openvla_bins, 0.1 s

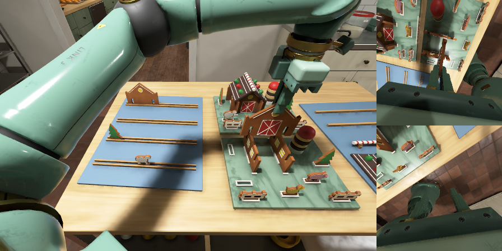R 374 151 257, 0 73 69, 95 22 -23, 55. L 209 -43 403, -1 73 69, -1 69 -73, 6. Base. Head 34 43. Camera 465, 0 -73 -68

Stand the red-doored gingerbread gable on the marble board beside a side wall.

128 128 128 128 128 128 127 134 139 127 128 128 128 14 128 128 128 128 128
